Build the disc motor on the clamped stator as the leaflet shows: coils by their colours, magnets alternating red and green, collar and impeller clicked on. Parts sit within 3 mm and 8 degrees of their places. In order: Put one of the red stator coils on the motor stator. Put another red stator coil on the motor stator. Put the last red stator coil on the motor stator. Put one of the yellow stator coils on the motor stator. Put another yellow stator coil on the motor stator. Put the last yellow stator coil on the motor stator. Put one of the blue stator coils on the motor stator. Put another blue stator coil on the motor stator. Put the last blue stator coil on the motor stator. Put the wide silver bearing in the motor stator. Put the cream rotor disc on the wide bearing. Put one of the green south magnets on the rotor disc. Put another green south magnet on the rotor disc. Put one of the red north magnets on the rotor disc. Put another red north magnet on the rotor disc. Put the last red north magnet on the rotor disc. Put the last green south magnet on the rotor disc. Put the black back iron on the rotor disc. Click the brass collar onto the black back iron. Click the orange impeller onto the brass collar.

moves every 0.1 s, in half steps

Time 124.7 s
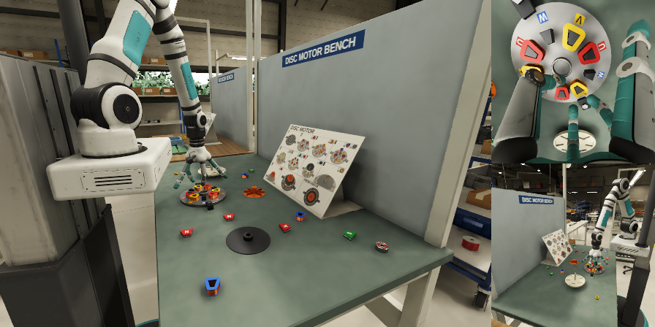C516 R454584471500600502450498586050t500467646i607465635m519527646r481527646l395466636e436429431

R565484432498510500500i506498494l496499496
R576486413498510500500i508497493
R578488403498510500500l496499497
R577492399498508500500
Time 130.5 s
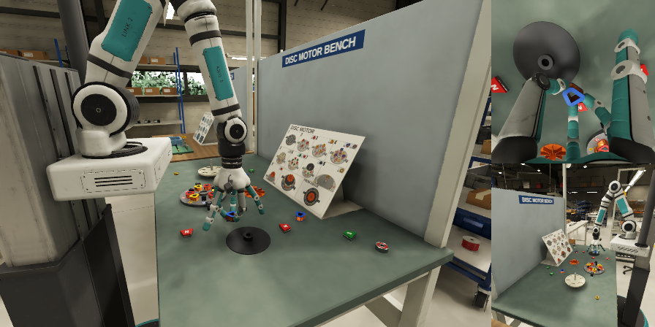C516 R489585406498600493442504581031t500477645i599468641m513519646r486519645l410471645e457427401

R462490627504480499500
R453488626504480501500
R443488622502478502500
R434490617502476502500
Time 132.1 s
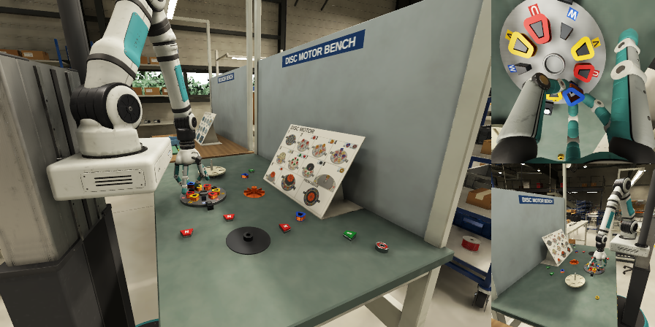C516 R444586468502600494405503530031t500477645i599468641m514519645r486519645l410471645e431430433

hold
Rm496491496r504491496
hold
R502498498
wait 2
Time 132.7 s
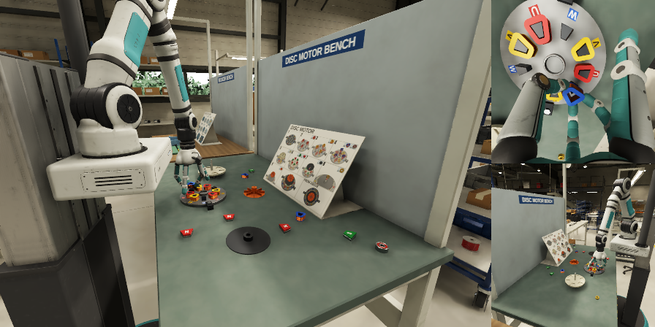C516 R444586468501600494405503530031t500476645i599468641m514519646r486519645l410471645e432430433

hold
R500500498
R499504496
R499508496500498500500
R500508498
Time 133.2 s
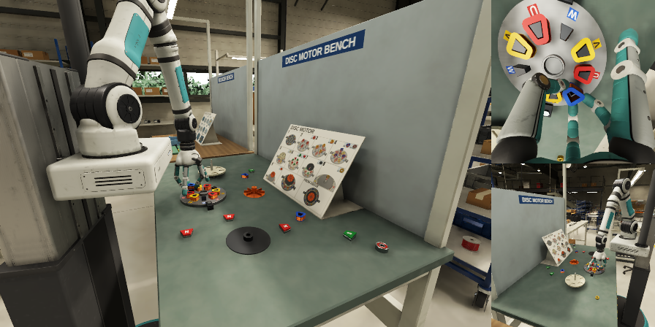C516 R444588468501600494405503530031t500476645i599468641m514519646r486519645l410471645e432431434

R500508498
R500508498
R500508498
R500508498
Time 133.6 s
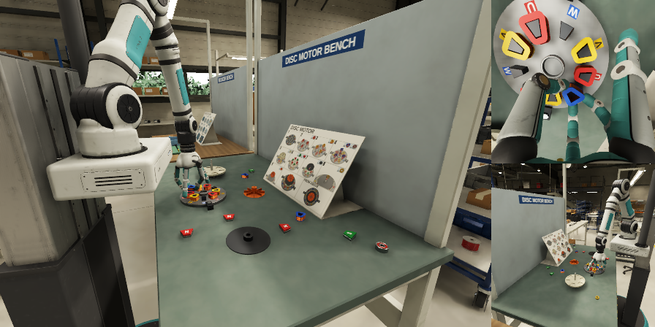C516 R444590468501600494405503530031t500476645i599468641m514519646r486519645l410471645e432432436

R500508498
R500508498
R500508498
R500508498
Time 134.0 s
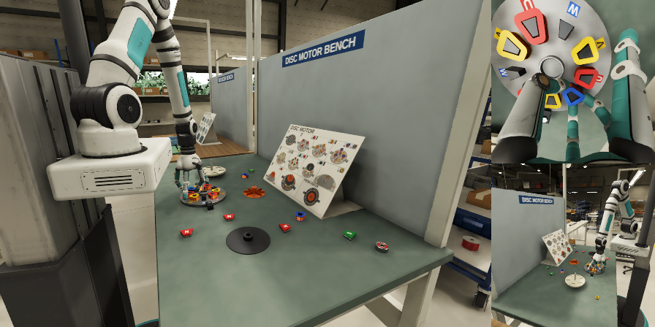C516 R444592468501600494405503530031t500476645i599468641m514519646r486519645l410471645e433433438

R500506498
hold
hold
R500498498t500508496m497493497r503494497
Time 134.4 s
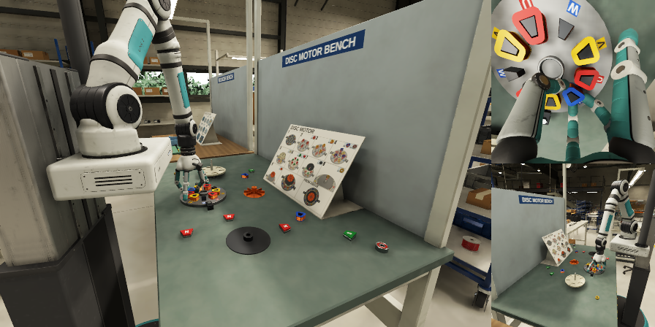C516 R444592468501600494405503530031t500476645i599468641m514519646r486519645l410471645e433434439

Rt500503499i501500500m499498499r501498499
Rt500499500m500501500r500501500
hold
Rt500499500m501501500r499501500
R500498498i499500501
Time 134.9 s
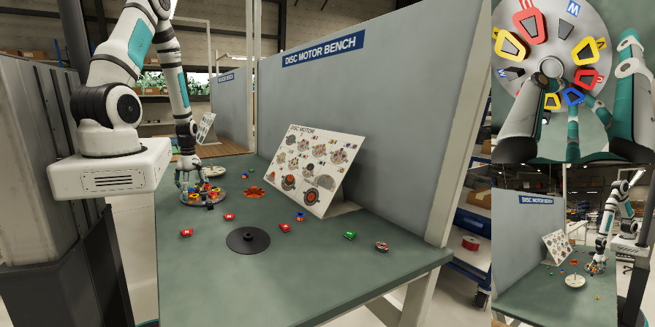C516 R444592468501600494405503530035t500474646i599468640m515520646r485520646l410471645e433434439

Rt500497500i500500501m502502500r498502500
R500496498t500493500i504499497m504505500r496505500l493498496
R500484498i507498495m504505500l487496492
R502472498i509497493m503504501r497504501l487496492
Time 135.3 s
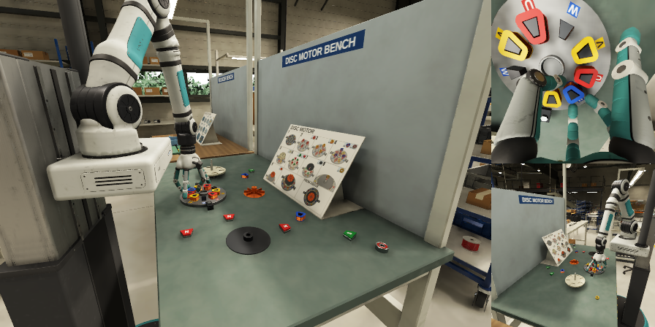C516 R444590468501600494405503530046t500468646i602467639m518525646r482524646l401468640e433433437

R504464501500502500500t500498501i507498494l488496491
R512462510500506500500r499502501l489496491
R532466531500512500500i506498495m501501500
R556472553500516500500i506498494
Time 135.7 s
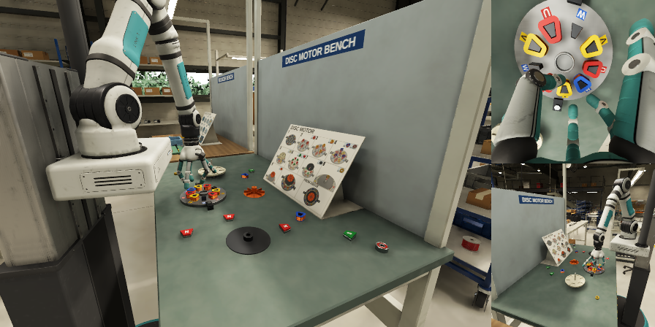C516 R449583473501600494407503536049t500467647i609465632m519526647r481526647l389464631e433429432

R576484574500520500500l497499498
R589492588500524500500
R591502591500524500500
R589510590502522498500i501500500
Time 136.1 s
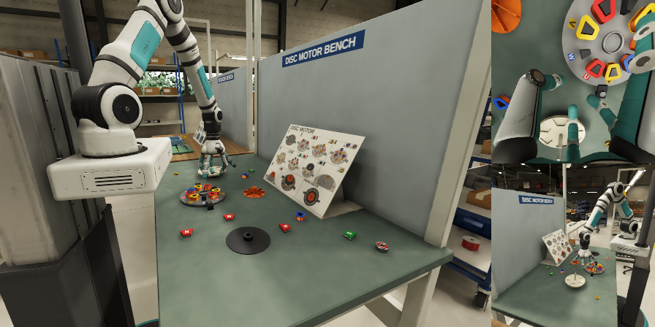C516 R468582492499600493414503551050t500467647i612464629m520527647r481527647l388464630e441436439

R589516588502520498500i500500501
R590518585502520498500i500500501l498499498
R590518582502520498500
R584514574502520500500
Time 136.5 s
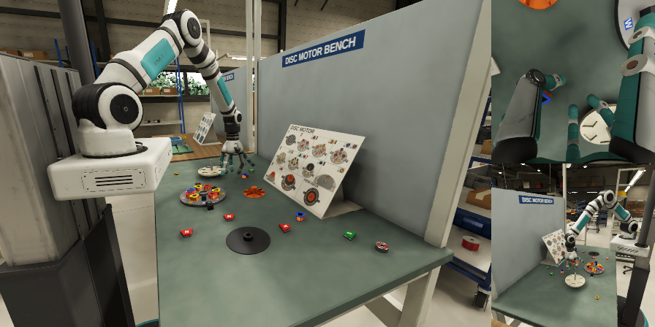C516 R488586511499600493423503564050t500467647i612464630m520527647r481527647l387463629e452450450

R572512560502518500500i501499499
R557510547502514498500
R535508528502508498500
R519508515502504498500i501500499
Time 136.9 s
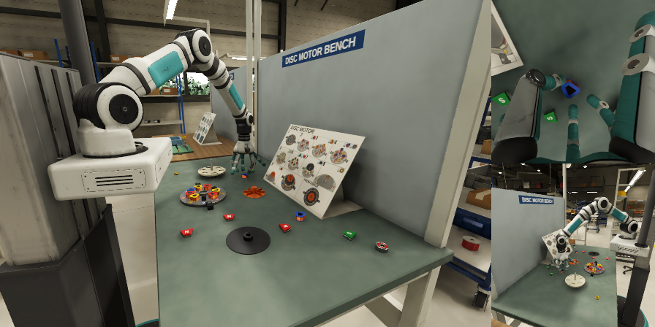C516 R499589520498600494429503571050t500467647i613463629m520527647r481527647l387463629e459461456

R507504505
R500500500500502500500
hold
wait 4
R498496498
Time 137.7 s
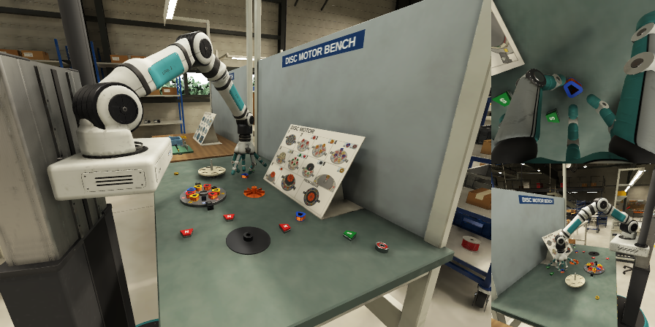C516 R500589521499600494430504571050t500467647i613463629m520527647r481527647l387463629e459463456

hold
hold
hold
R498518498502498500500t500504500m498497500r502497500
R500536498t500507500m496494500r504494500
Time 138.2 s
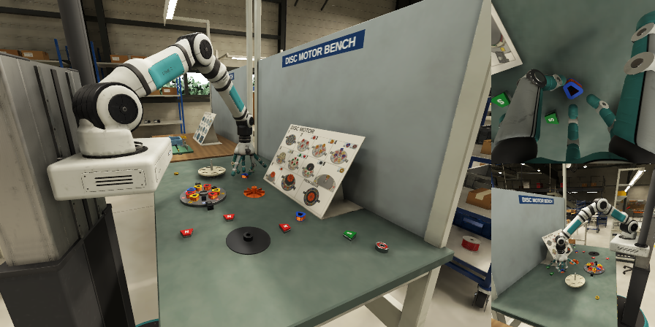C516 R500592521499600494429503571047t500469647i613463629m519525647r481525647l387463629e459463457

R499528496t500507500m494492500r506492500
R500510498t500505500m497496500r503496500
Rt500505500m497496500r503496500
Rt500504498i499500501m498497498r502497498l501501501
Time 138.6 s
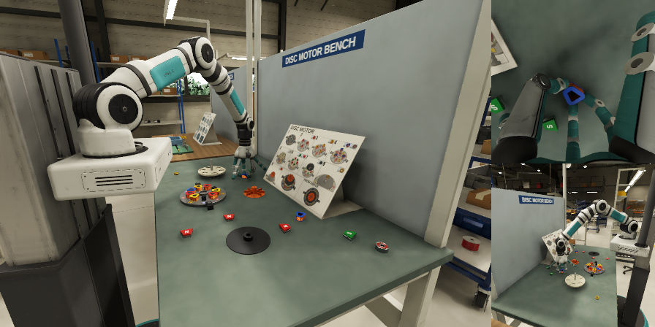C516 R500595521499600494429503571033t500475647i613463629m515520647r486520647l387463629e460466458

R497498496t500509495i495501504m495494496r505494496l504501503
Rt500513493i494502505m493491494r507491494l507502506
Rt500512494i494502505l506502505
Ri494502505l506502505
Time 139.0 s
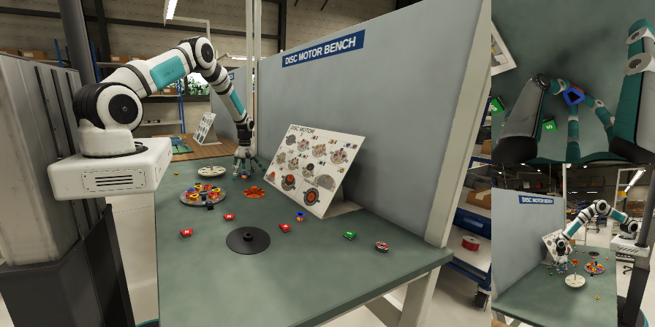C516 R500595521499600494429503571031t500477646i607465634m514519646r487519646l393465634e460466458

R500494498i494502505l506502505
R500488498i494502505l506502504
R498478498i494502504l506502504
R497468496i494502504l506502504
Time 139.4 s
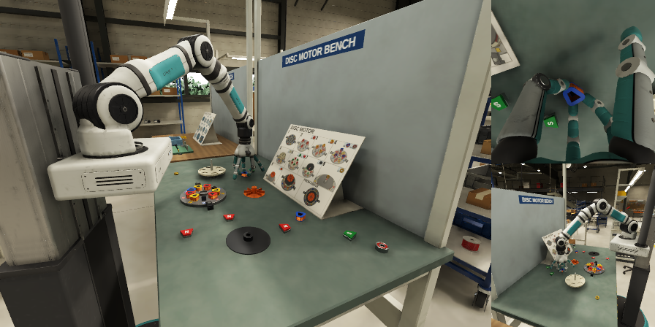C516 R500592521499600494429503571031t500477646i599468640m514519646r487519646l401467640e460464457

R490460490500508500500l507502504
R480456479500518500500i496502503l507502504
R462456458500538500500
R444460437500560500500i498501501l504502502
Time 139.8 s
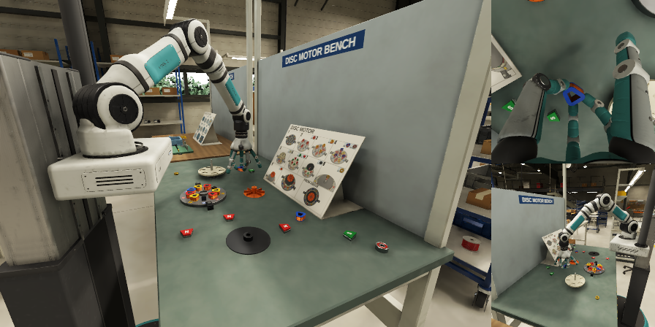C516 R494583514498600495446503584031t500477646i595469643m514519646r487519646l407470644e456455452

R437472418500576500500i500500499
R437484408498584500500
R440496403498588502500i498500501l502501501
R444504400500590502500i495501502
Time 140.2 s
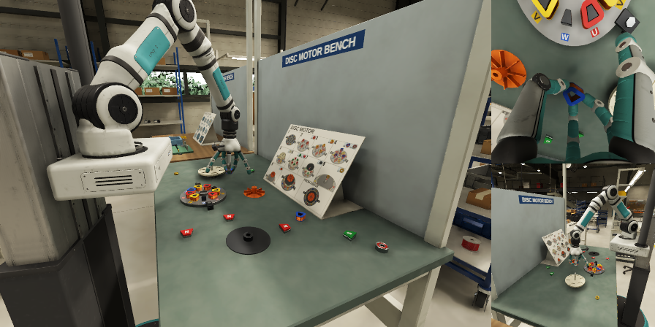C516 R480581495495600497508503600031t500477646i594469643m514519646r487519646l410471645e450441442

R444508400500588500500
R445510406498584500500
R452512423498572502500
R463514440500558502500
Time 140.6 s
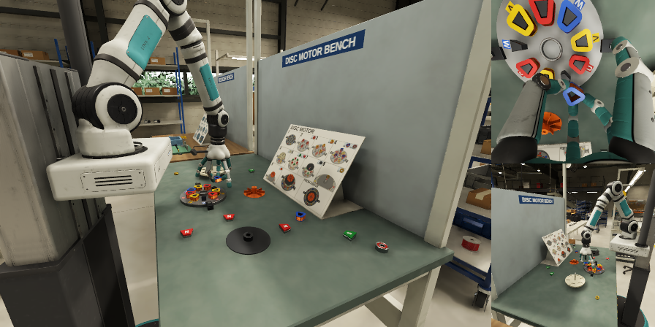C516 R469584477494600501562503578031t500477646i590471645m514519646r487519646l411471645e446434433

R475512462500540500500
R486510480498524500500
R495506493
hold
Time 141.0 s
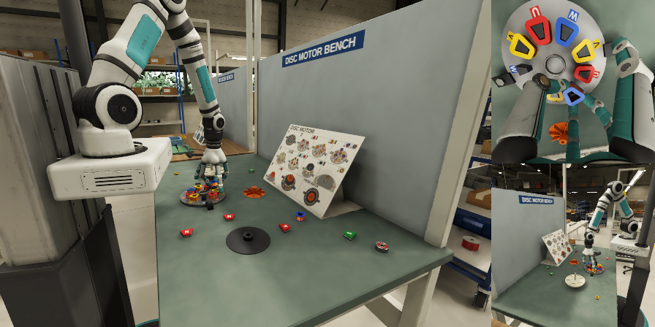C516 R467586473494600501574504568031t500477646i590471645m514519646r487519646l411471645e445433432

hold
hold
R499500496502500500500
R499502496502502498500
R500506498502502498500
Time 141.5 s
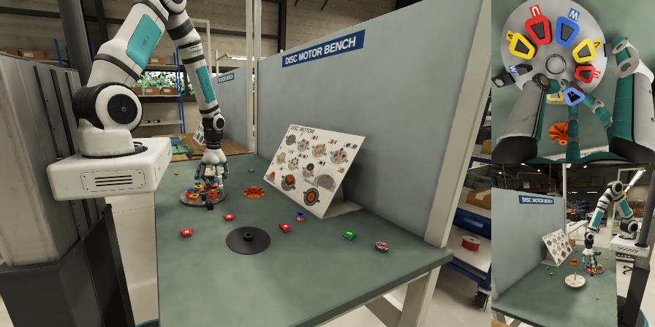C516 R467587473495600502574503567031t500477646i590471645m514519646r487519646l411471645e445433432

R498508498
R500508498i499500501m495491496r505491496
R500508498
R500508498
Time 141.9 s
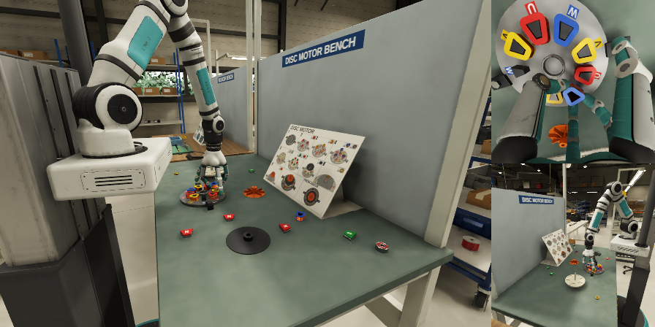C516 R467589473495600502574502567031t500477646i589471645m514519646r486519646l411471645e446434434

R497508496
R497508496
R497508496
R498508498
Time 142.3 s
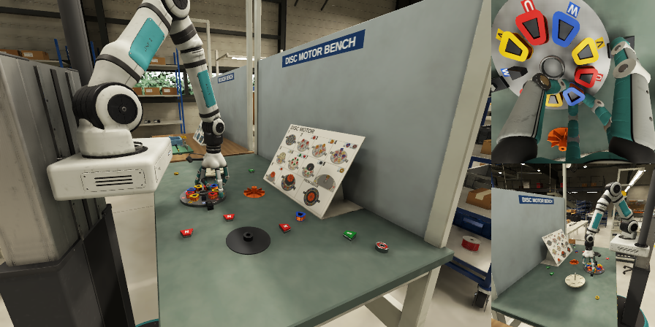C516 R467591473495600502574502567031t500477646i589471645m514519646r486519646l411471645e447435435

R498508498
R499506496
hold
hold
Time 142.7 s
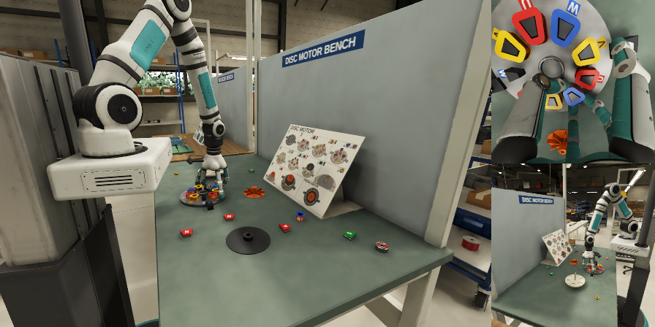C516 R467592473495600502574502567031t500477646i589471645m514519646r486519646l411471645e448436436

R498498498t500508496m496493496r504493496
Rt500503499m499498499r502498499
Rt500499500m501500500r500501500
hold
Rt500499500m501500500r499500500
Rt500499500m501501500r499500500
Rt500497500m502502500r498502500
R500494498t500493500i508498496m504506500r495506500l492497496
R500482498i513496492r495506500l487495492
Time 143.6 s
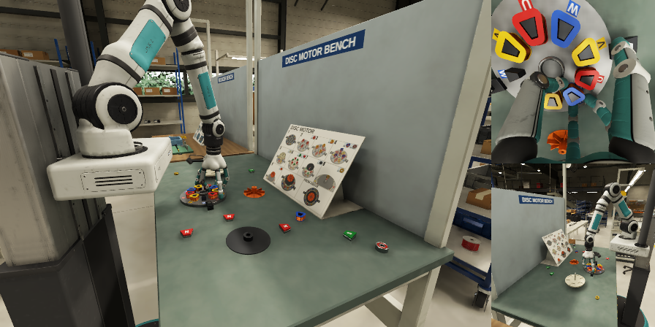C516 R467592473495600502574502567040t500472646i590470645m517523646r484522646l409471645e448436436

R499472496t500494501i513496492r497504500l484495490
R501468496i513496491l487496491
R509470492500498500500t500499500i511497492l489496492
R530474476502494498500i509497492l493497494
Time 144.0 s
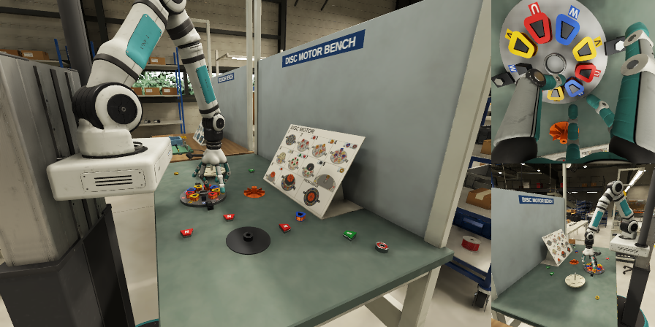C516 R468586472495600502574502567050t500467647i606465635m519526646r481526646l392465633e445433431

R556476460501490496500i506498495
R583480443501488496500
R603482431503484495500l499500499
R612492423503482493500l499500499
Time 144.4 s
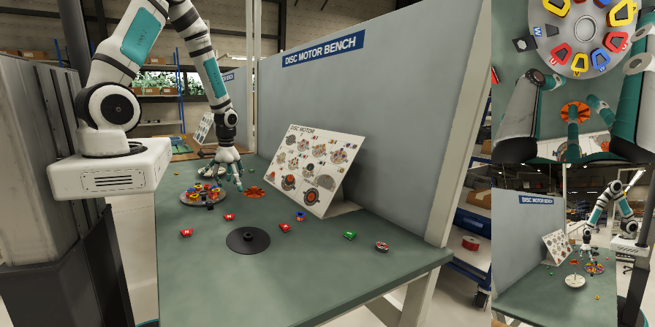C516 R485581461498600504567499574050t500467646i613463629m519527646r481526646l388463630e451430422

R612502421503480493500
R610512420503480493500l498499498
R612516419503482491500
R612516419501484494500
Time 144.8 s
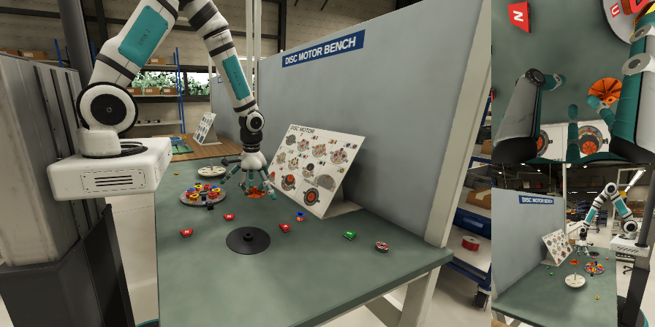C516 R509584444501600507555494583050t500467646i613463629m519527646r481526646l388463630e463433414

R609514418501486494500l499500499
R609512418501488494500
R606512422501490496500
R590512433501492496500
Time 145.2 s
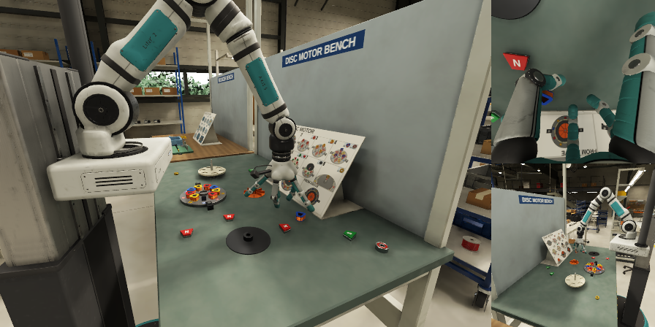C516 R533587426503600509547491588050t500467646i612463630m519527646r481526646l389464631e476440406

R572512447501494496500
R546510463
R527508479500498498500
R510504490
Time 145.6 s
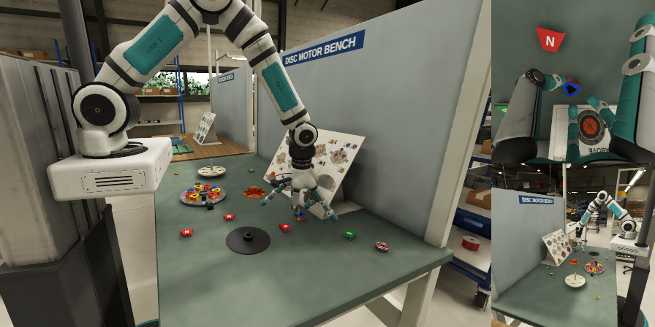C516 R545589418504599510544490589050t500467646i612463630m519527646r481526646l389464631e482445401

hold
hold
hold
R498518502t500503500m498497500r502497500
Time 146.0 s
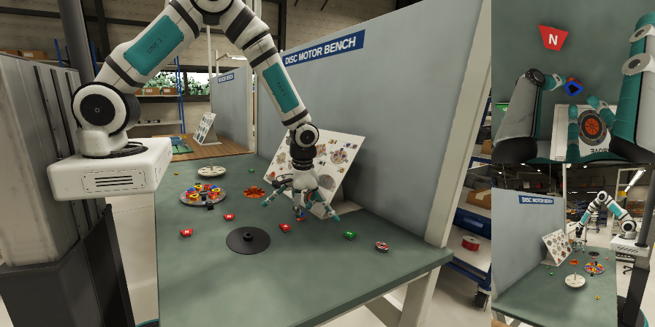C516 R545590418504599509544490589050t500467646i612463630m519527646r481526646l389464631e482445401

R499536504500502498500t500506500m496495500r504495500
R500530502t500509500m494492500r506492500
R500510498t500504500m497496500r503496500
Rt500504500m497496500r503496500
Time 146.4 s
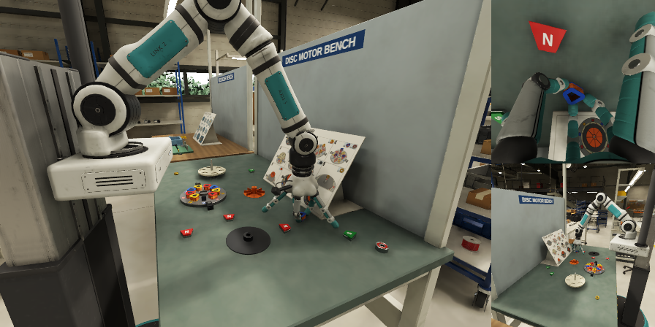C516 R546595418505599509544490589035t500475646i612463630m515521647r485520647l389464631e485449402

R498500498t500501499m499498499r501498499
Rt500506497i498501502m496495497r504495497l501500500
Rt500511495i495502505m494492495r506491495l504501503
Rt500512495i493502506m494492495r507491495l506502505
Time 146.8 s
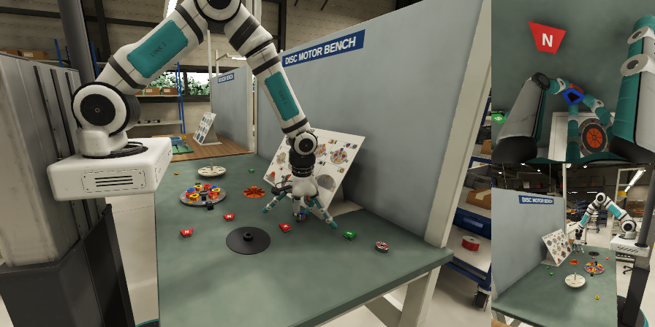C516 R546595418505599509544490589031t500476645i610465632m514519646r486519646l394465635e485449402

Ri493502505l505502504
R498494498i494502505m494492496l503501502
R498490498i494502505l502501501
R498482498i494502504
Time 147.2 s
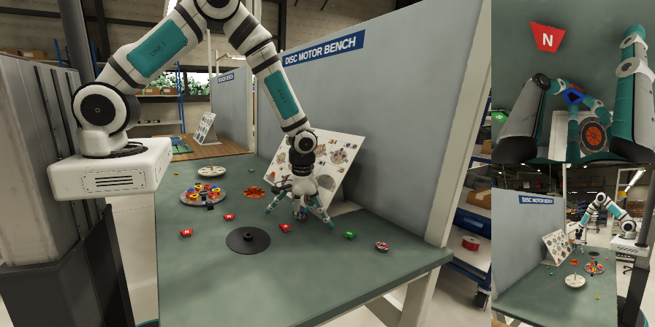C516 R545594418505599509544490589031t500476646i602467638m514519646r486519646l403468642e485448402

R498474498
R498474498500510500500
R496478499500522500500i496501502r506491495l496499497
R485484505500542500500i494502503
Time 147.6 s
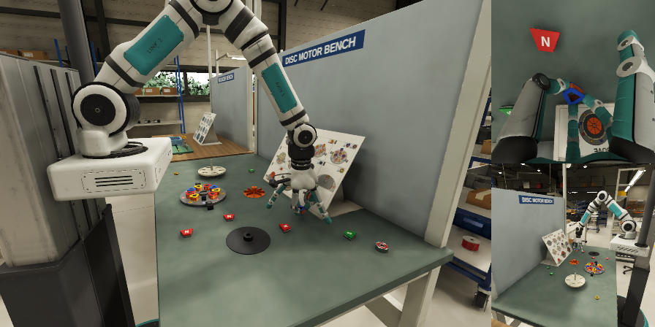C516 R545589418506599508555490583031t500476646i597469641m514519646r486519646l405469643e482445402

R470488512500558500500
R449488519500564500500i495502503
R434486526502566500500i496501502
R422488530502564500500
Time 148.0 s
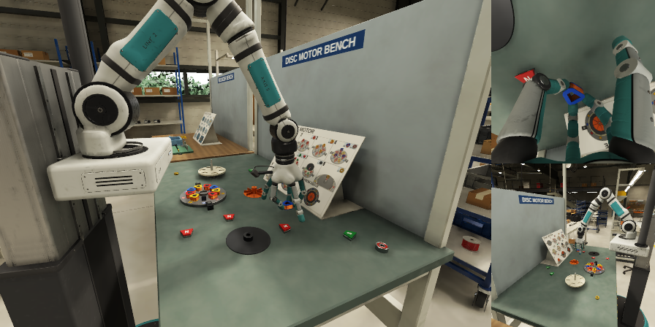C516 R533587424510599505587489547031t500476646i590471645m513519646r486519646l405469643e475440405

R414488532500560500500
R412488532500558500500
R412488532500556502500
R414488530500554502500
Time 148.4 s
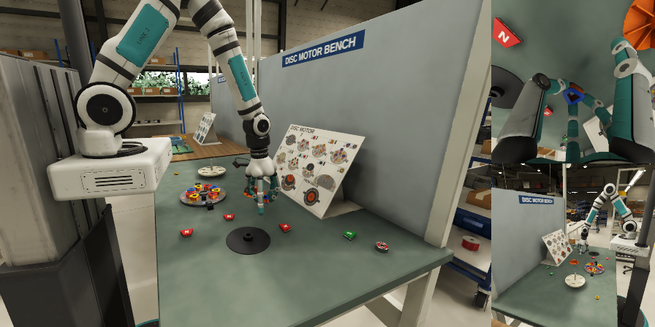C516 R514585431511599500599489507031t500476646i589471645m513519646r486519646l405469643e465433410

R415488527500554500500m495491496
R415488525502556500500
R415488525502558500500
R413490526502560502500
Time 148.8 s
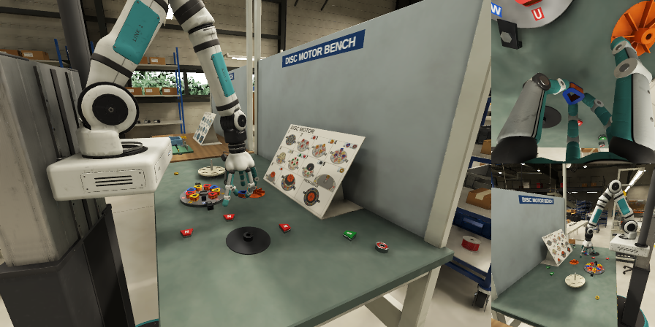C516 R496582437511599496593488465031t500476646i589471645m514519646r486519646l405469643e454429414

R411492526500562502500
R410496528500564502500
R406502531502566500500
R406506533502568500500
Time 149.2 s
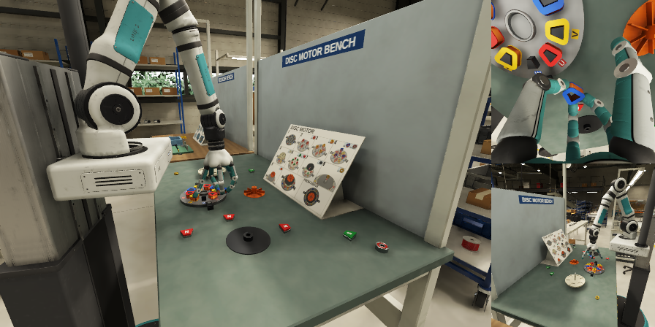C516 R476582444508599491566488426031t500476646i589471645m514519646r486519646l405469643e445426418

R408510533500566502500
R424514528500560502500
R441516521502552502500t500512494r505492496
R464512513502538502500
